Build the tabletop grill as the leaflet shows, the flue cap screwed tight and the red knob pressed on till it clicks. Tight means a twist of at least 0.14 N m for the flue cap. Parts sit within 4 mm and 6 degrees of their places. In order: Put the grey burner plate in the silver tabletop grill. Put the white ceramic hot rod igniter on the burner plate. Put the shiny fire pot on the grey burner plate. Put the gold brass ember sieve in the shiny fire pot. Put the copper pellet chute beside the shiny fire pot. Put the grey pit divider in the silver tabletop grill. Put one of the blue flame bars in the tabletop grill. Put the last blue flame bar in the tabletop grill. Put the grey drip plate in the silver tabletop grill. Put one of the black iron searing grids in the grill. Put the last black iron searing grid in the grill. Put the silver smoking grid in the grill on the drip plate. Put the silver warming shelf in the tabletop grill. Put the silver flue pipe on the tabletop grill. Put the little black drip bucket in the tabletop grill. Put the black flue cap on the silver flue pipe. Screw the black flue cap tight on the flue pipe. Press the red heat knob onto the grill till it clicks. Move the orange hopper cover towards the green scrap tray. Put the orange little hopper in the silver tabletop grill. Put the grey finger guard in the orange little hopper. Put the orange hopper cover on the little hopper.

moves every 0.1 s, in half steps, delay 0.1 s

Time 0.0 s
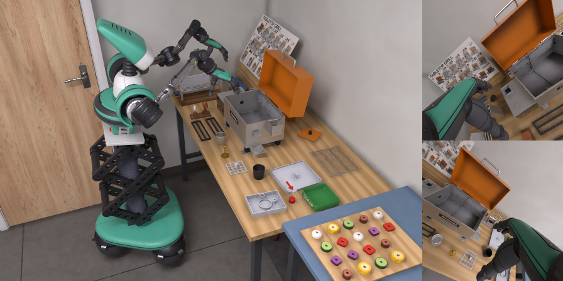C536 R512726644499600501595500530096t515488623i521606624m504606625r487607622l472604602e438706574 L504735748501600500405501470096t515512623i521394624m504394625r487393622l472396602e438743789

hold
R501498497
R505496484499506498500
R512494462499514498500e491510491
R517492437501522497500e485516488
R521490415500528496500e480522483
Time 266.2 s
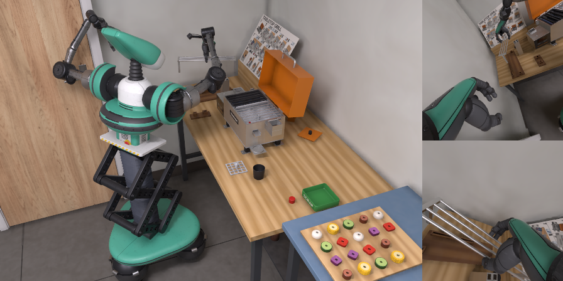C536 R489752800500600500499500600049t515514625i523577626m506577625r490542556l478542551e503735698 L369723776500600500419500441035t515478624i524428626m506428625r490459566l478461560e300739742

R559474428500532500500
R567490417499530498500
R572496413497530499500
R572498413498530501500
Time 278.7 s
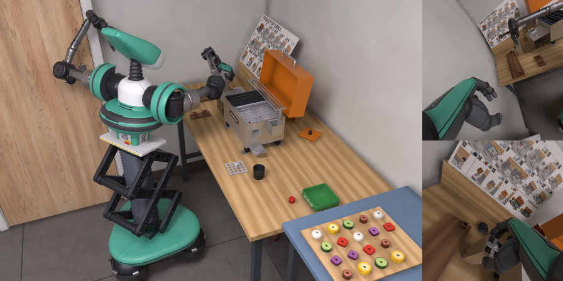C536 R515787792500600500595500532040t515516624i523570625m506570625r490540565l479539559e502748699 L369723776500600500419500441035t515478624i524428626m506428625r490459566l478461560e300739741

R499472498t504540487i498480494m499480492r500500497
R499476498m499479492r500500497l501500497
R499488498
R500496500i498480494r500500497
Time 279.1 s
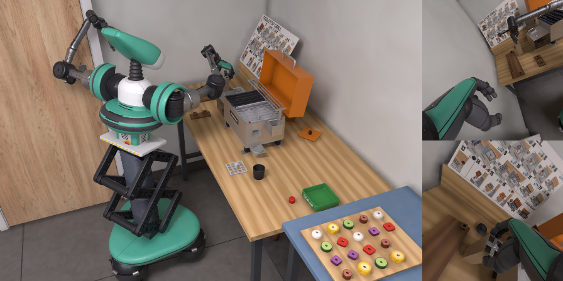C536 R515783792500600500595500532038t515517624i524570625m506570625r490540561l479539555e502747699 L369723776500600500419500441035t515478624i524428626m506428625r490459566l478461560e300739741

Rt503540486r500501497l500500498
hold
R499494498
R500476496r500501498l500501498
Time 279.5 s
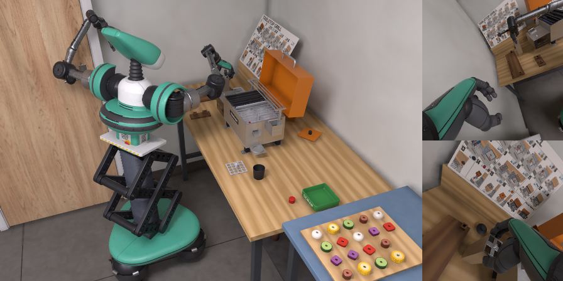C536 R515783792500600500595500532038t515517624i524570625m506570626r490541558l479539553e502746699 L369723776500600500419500441035t515478624i524428626m506428625r490459566l478461560e300739741

R504454491e509474495
R514430479
R523412467r499501499l500501499
R532406454501500502500
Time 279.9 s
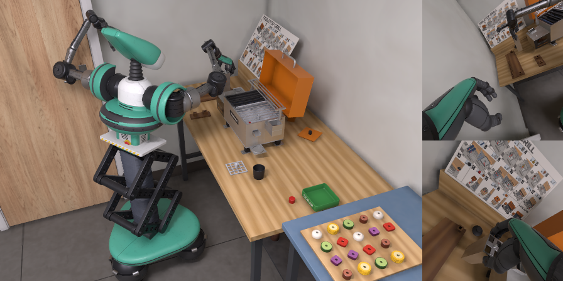C536 R517772789500600500595500532038t515517624i524570625m506570626r490541557l479540552e504742698 L369723776500600500419500441035t515478624i524428626m506428625r490459566l478461560e300739742

R537410446
R542416442
R544416438498498501500
R544416438e530464457
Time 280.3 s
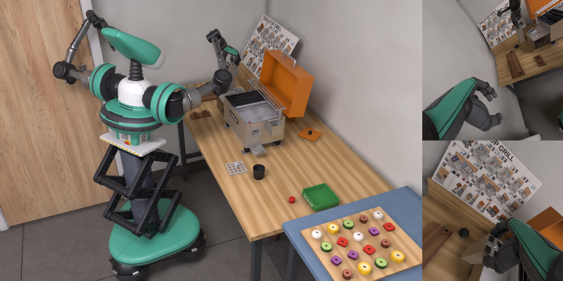C536 R525754779500600500595500532038t515518624i524570625m506570626r490542556l478541551e511736691 L369723776500600500419500441035t515478624i524428626m506428625r490459566l478461560e300739741

R544416438e526460459
R543416436
R543416436
R543416439
